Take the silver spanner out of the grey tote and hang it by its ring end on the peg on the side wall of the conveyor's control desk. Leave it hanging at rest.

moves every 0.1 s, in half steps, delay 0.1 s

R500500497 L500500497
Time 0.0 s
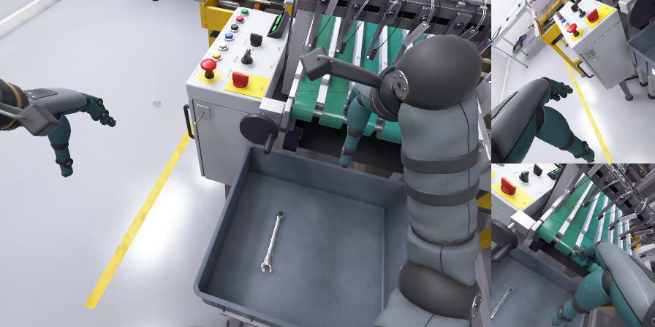C554 R546582328500600500528500596096t515488623i521606624m504606625r487607622l472604602e561584267 L434592325500600500472500404096t515512623i521394624m504394625r487393622l472396602e382591291

Lm500502500
Li498500500m500519499r500511501l500502501
Li496500500m500544485r500542494l502524507
Li495500500m501555462r502564467l506554496
Lm502542456r503552448l507561468
Li498500500m502518468r502524456l504538454
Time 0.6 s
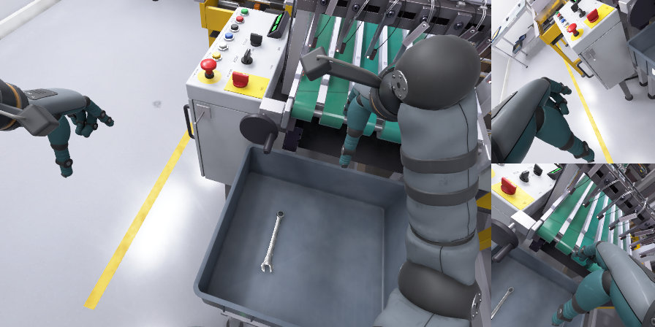C554 R546582328500600500528500596096t515488623i521606624m504606625r487607622l472604602e561584267 L434592325500600500472500404074t515512623i516395624m505452591r489457592l477449598e382591291

Ll502512463
Lm501501494r500500495l500500483
Li500501500m500500496r500499495l501500494
L516504496500506500500t500494501i500506501e501496501
L538516493500514500500t500489501i500511501e503494503
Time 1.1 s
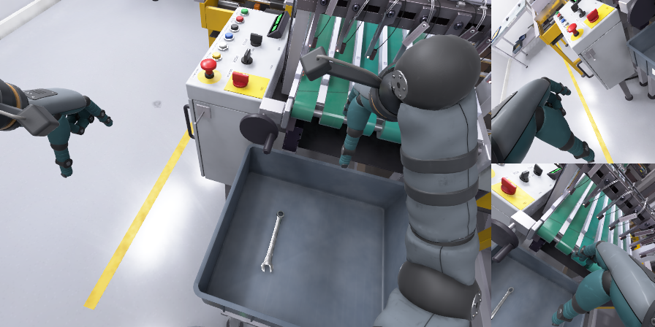C554 R546582328500600500528500596096t515488623i521606624m504606625r487607622l472604602e561584267 L436593325500600500470500404069t515511623i516397624m506456575r490460567l479461560e382591291

L561526491500522500500t500488501i499515498r500500499e506490506
L578536488500530500500t500489499i499514492e511492511
L588540484501534499500t500489494i500513485e527502521
L591544484501536499500t500487485i501511485
L594544484500536500500t501489484i502510491
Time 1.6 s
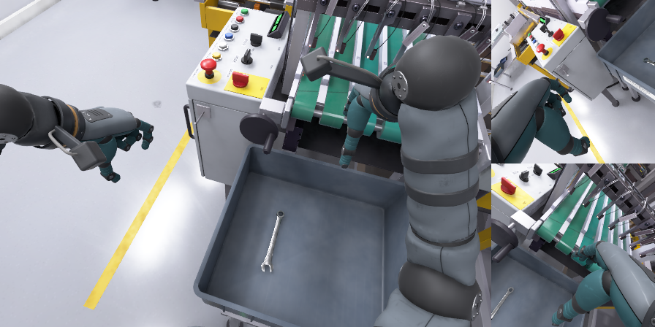C554 R546582328500600500528500596096t515488623i521606624m504606625r487607622l472604602e561584267 L459604322499600500442500418034t516488615i516422609m506456575r490460566l479461559e388591296

L592544485500536500500t501492488i502510497
L591544484500536497500t501490494i501506499
L589544485500536497500t500492499
L589544485501536499500t500494499i501507498m500501498r500500499l500500499
L588544484501536499500t500501500i500502500m500501500r500500499l500500501
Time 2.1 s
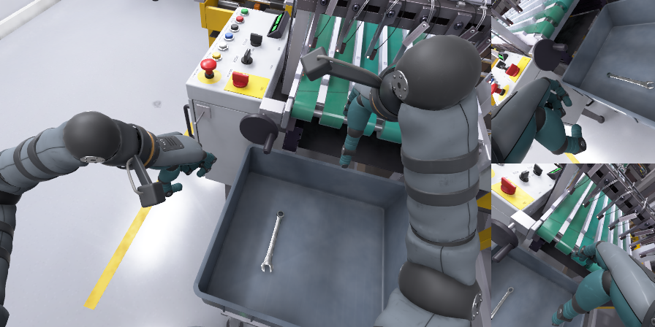C554 R546582328500600500528500596096t515488623i521606624m504606625r487607622l472604602e561584267 L484616318500600500418500443017t517477606i518433607m506456574r490460566l479461559e404599304

L585544484501538499500t501500500r501500500
L581546485500536500500t500499500i499499501m500500501r500500501l500500501
L578550485500536500500t500492498i501507498m500499498r500500499l500499498
L574552487501536499500t500498500i500499500m500499500r499500500l500500499
L567556488500536497500
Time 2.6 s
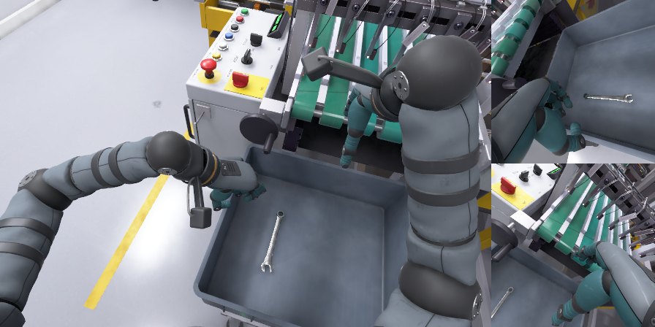C554 R546582328500600500528500596096t515488623i521606624m504606625r487607622l472604602e561584267 L504628315499600500404499471012t517473606i518436606m506456573r490460565l478461559e420606307

L560560489500536497500i499496501m500500501r500500501
L554564489501536499500
L547568491501536499500
L541572491501536499500
L534574492501536499500
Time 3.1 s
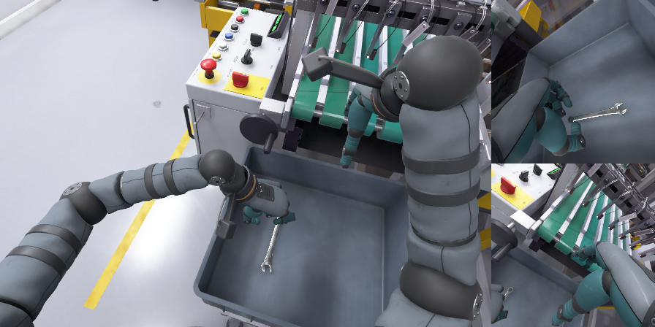C554 R546582328500600500528500596096t515488623i521606624m504606625r487607622l472604602e561584267 L519646312500600500400500506016t517475607i517432607m506456574r490460566l478461559e433614304

L526572492500532500500
L518566493499528499500
L513554496500520497500
L507542496501512499500
L503526497
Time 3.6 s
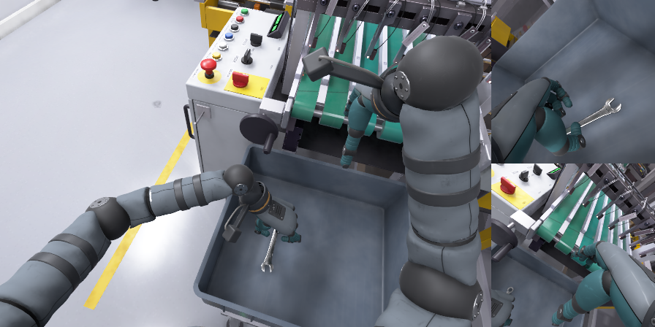C554 R546582328500600500528500596096t515488623i521606624m504606625r487607622l472604602e561584267 L525664311500600500404500529016t517475607i517432607m506456574r490460566l478461559e440620301

L500510497
hold
hold
L497500500
hold
L497504500
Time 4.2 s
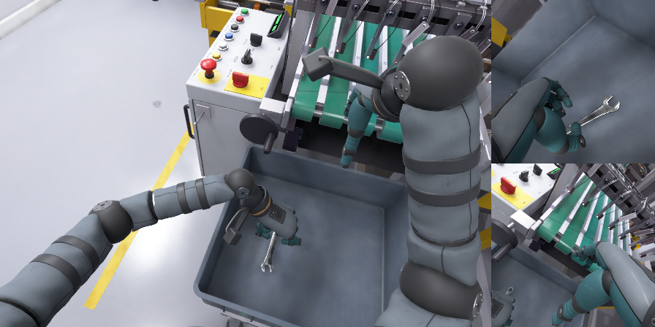C554 R546582328500600500528500596096t515488623i521606624m504606625r487607622l472604602e561584267 L525665311500600500404500529016t517475607i517432607m506456574r490460566l478461559e440621300

L497520500
L497536497
L497540497
L497536500
L499528499
